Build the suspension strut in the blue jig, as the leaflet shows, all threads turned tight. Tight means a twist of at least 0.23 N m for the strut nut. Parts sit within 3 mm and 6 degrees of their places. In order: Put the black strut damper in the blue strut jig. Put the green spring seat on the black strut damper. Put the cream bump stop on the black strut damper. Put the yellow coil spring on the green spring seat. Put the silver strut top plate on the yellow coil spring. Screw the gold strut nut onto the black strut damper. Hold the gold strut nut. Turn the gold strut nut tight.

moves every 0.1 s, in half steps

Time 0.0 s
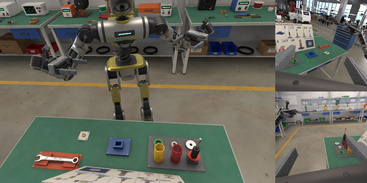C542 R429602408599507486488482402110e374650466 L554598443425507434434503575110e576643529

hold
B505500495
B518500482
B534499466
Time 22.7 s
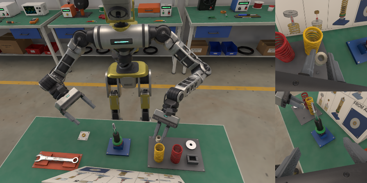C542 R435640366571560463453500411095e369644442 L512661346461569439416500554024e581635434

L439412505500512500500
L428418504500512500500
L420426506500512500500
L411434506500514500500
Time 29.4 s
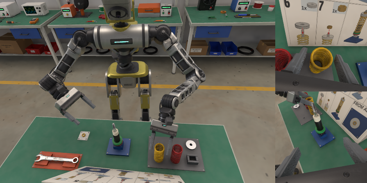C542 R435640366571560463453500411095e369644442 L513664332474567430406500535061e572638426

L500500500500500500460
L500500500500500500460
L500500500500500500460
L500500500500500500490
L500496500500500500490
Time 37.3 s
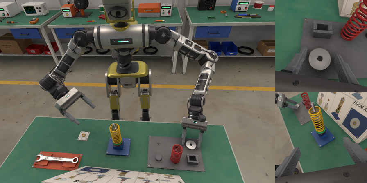C542 R435640366571560463453500411095e369644442 L554681348480569430404500527061e594625450

hold
hold
hold
L500500500500500500460
L500500500500500500460
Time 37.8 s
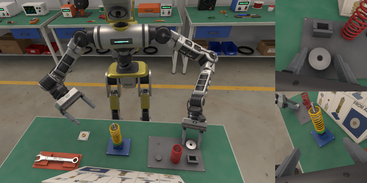C542 R435640366571560463453500411095e369644442 L554682348481569430404500527046e594626450

L500500500500500500460
L500500500500500500490
R498504501502494504497 L496484500500502500490
R495508503505484509500 L488456499500504500490
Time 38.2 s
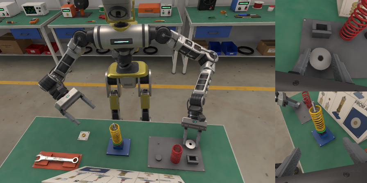C542 R435641366571562466456500410092e369644442 L553679348480569430404500527046e594625450

R491514505506474515494 L470430500500506500500
R490518507506470520500 L446418501500512500500
R489518506507468521496 L430414500500516500500
R488518507506468520500 L426414501500516500500
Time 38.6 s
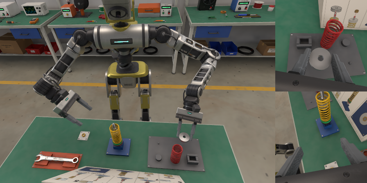C542 R432644367567572484478499403084e368639435 L541662348474569432407500536046e595621447

R488518507504468520496 L423418500500516500500
R487518505502468521500 L417424501500518500500
R487516505502466521496 L411432502501518502500
R487516505501466520500 L403442501501518502500e466508439
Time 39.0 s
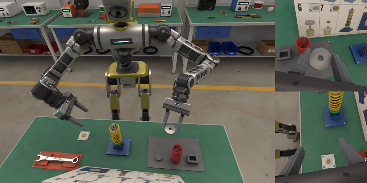C542 R430648369557582501503500400076e370634428 L523646348465569436412500547046e590623437

R488516504500468521495e499470473 L397452502500518500500
R486518503498468522500e491462475 L394460501498516501500
R483516502495468521496e491462478 L393468502498516501500
R485516501495468521500e494466480 L391472503500518500500
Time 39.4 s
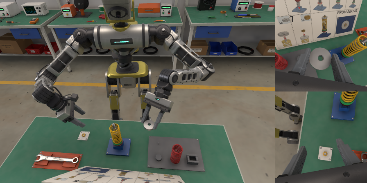C542 R427652369542590511527500404067e369627422 L500638348458569441419500558046e580626423

R485516501492468520496e495466482 L391470503500518500500
R485516501492468520500e496470484 L389470504500516500500
R484516499491468518496e500478487 L391472503500516500500
R486516498491468518500e499476489 L394472501500516500500
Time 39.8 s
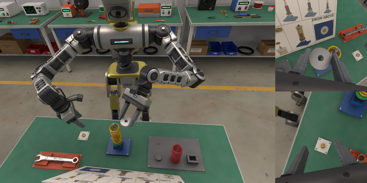C542 R423655369525596514549500413059e368621419 L476632349451569447427500568046e564625409

R486514498490470516500e497476490 L413484503498514501500
R488510499491476514500 L443504503498508501500
R493508499494484510500 L471514501501504502500
L489508501501502502500
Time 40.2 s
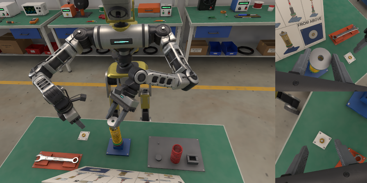C542 R421658369515598512562500422059e368618417 L465632349448569450431500572046e554625404

R500500500498498501497
L500500500
hold
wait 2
L502508499
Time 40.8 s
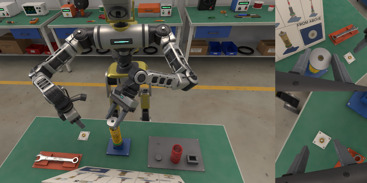C542 R421657369514598512563500422056e368618417 L465632349447569450431500572046e554625404

L503516501
L501520502
L498518501
L500520500
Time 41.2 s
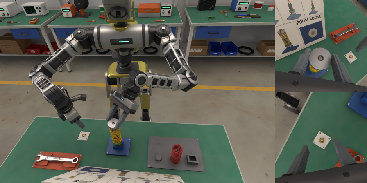C542 R421657369515598512563500422056e368618417 L465636349447569450431500572046e554627405

L500522500
L500522500
L500518500
L502510499
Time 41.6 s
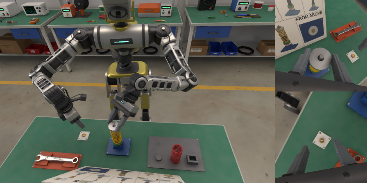C542 R421657369515598512563500422056e368618417 L465640349447569450431500572046e555629407

L500504500
hold
hold
L500502500500500500516
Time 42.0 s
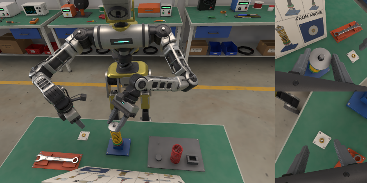C542 R421657369515598512563500422056e368618417 L465641349447568449431500572046e555629407

hold
hold
L500500500
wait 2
R497512499497488504497 L518494518
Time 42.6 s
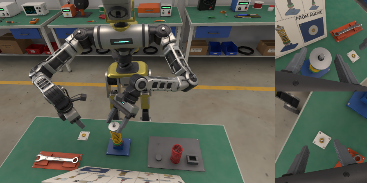C542 R421657369515598512563500422056e368618417 L465641349447568450431500572062e555630407

R493526499495474507500 L539488536
R493532499493466508495 L558486551
R493534499492464506490 L568488557
R492536497490464507500 L576494559
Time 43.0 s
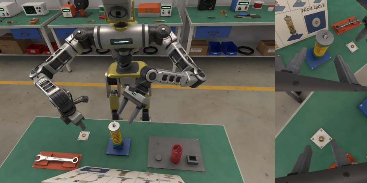C542 R420665369506599509581500441043e369619417 L479638361447568449431500572062e567629414

R492536497490464507495 L580498557
R492536497489464506500 L579500556
R492536497488462504496 L574502551
R495536498493462504500 L561502543
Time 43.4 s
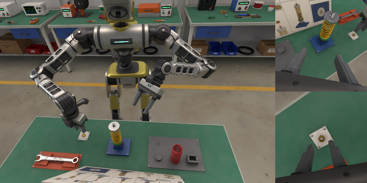C542 R418672368501600503593500462034e368620419 L493638371447568449431500572062e584626428

R497534499495464503496 L544502529
R499532498496468502500 L524500515
R500524500500474500500
R500514500500486500500 L500500500
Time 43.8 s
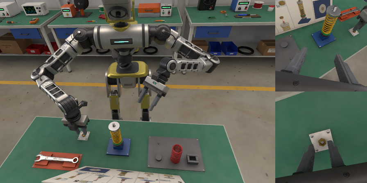C542 R418679368500600501599500487030e368622420 L499638375447568449431500572062e590622435

hold
hold
R500498500500500500500
R500500500
R503510501499500498500
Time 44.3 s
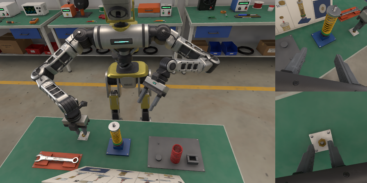C542 R418679368500600500599500487030e368622420 L499638375447568450431500572062e590622435

R504520500
R504522500
R503520501
R500512500
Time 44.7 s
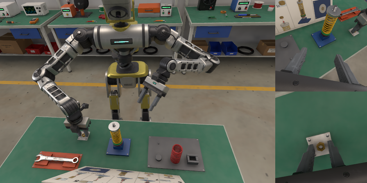C542 R418683368500600500599500487030e368624420 L499638375447568450431500572062e590622435

hold
hold
R500500500
R500500500500500500470
hold
